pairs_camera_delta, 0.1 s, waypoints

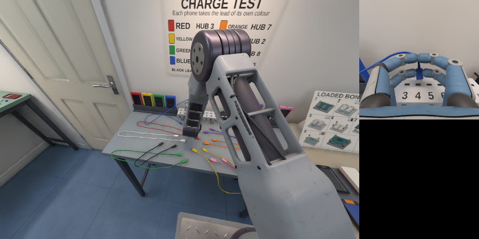R 101 -108 792, 18 -63 75, 98 9 -16, 0, tips 18 -9 129, 18 4 128, -18 14 131, -18 -14 131. Base. Head 9 42. Camera 1415, 0 -74 -67

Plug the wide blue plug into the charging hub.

position x=+1 y=+1 z=+8 rotation rx=+6.0 ry=+0.8 rz=+2.1 grip=+1 thumb thumb_x=+0 thumb_y=+12 thumb_z=-7 index index_x=+0 index_y=-17 index_z=-13 middle middle_x=+0 middle_y=-21 middle_z=-14 ring ring_x=+0 ring_y=+21 ring_z=-14 | base forward=+0 left=+0 turn_left=+0.0 | head pan=-0.1 tilt=+0.0
